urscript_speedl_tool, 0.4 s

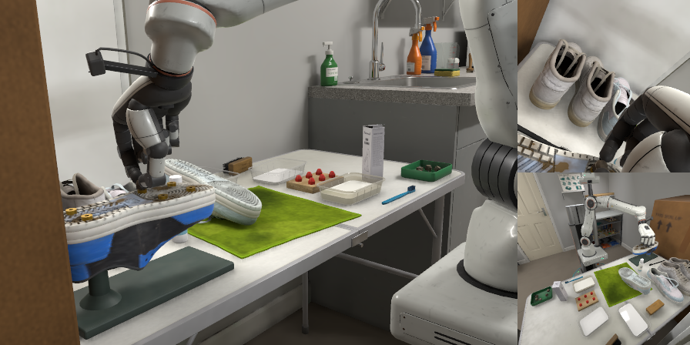R -189 213 777, -1 100 3, -56 -3 83, 1, tips 25 49 154, 26 81 157, 9 62 99, -14 57 88, -30 57 79. Base. Camera 1072, -1 24 97, 100 3 0

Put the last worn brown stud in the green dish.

speedl(in_tool([0.003, 0.003, 0.002, 0.01, 0.04, -1.38]), a=5)
rq_move(255)
set_thumb([0.000, 0.007, -0.003])
set_index([0.001, -0.005, -0.002])
set_middle([0.000, 0.001, -0.013])
set_ring([-0.002, 0.002, -0.009])
set_little([-0.001, 0.003, -0.010])
set_base([0.000, 0.000, 0.000])
